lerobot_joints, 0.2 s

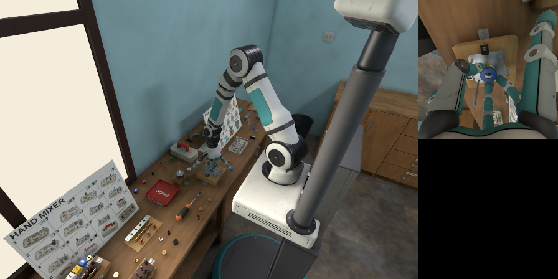R joints 18 35 127 0 18 44, 436 -117 78, 0 0 -100, 47 -88 0, 33, tips 0 -23 147, 107 -34 135, 14 20 146, -14 20 147, -111 -36 131. Torso joints 742. Base. Camera -12 688 958, 40 -69 -60, -86 -51 2
{"j1.pos": 17.5, "j2.pos": 35.2, "j3.pos": 127.3, "j4.pos": 0.5, "j5.pos": 17.6, "j6.pos": 44.1, "grip.pos": 21, "thumb_x.pos": 0.0, "thumb_y.pos": -23.5, "thumb_z.pos": 146.8, "index_x.pos": 106.6, "index_y.pos": -34.5, "index_z.pos": 134.8, "middle_x.pos": 14.3, "middle_y.pos": 20.2, "middle_z.pos": 146.5, "ring_x.pos": -14.4, "ring_y.pos": 20.1, "ring_z.pos": 146.5, "little_x.pos": -110.9, "little_y.pos": -36.0, "little_z.pos": 131.1, "t1.pos": 741.5, "forward.pos": 0.0, "left.pos": 0.0, "turn_left.pos": 0.0}

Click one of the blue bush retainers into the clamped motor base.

{"j1.pos": 17.5, "j2.pos": 35.6, "j3.pos": 127.3, "j4.pos": 0.4, "j5.pos": 17.1, "j6.pos": 44.2, "grip.pos": 19, "thumb_x.pos": 0.0, "thumb_y.pos": -21.8, "thumb_z.pos": 146.1, "index_x.pos": 110.6, "index_y.pos": -35.8, "index_z.pos": 130.3, "middle_x.pos": 13.4, "middle_y.pos": 19.2, "middle_z.pos": 145.9, "ring_x.pos": -13.6, "ring_y.pos": 19.0, "ring_z.pos": 145.9, "little_x.pos": -110.8, "little_y.pos": -36.0, "little_z.pos": 131.1, "t1.pos": 741.6, "forward.pos": 0.0, "left.pos": -0.1, "turn_left.pos": 0.0}
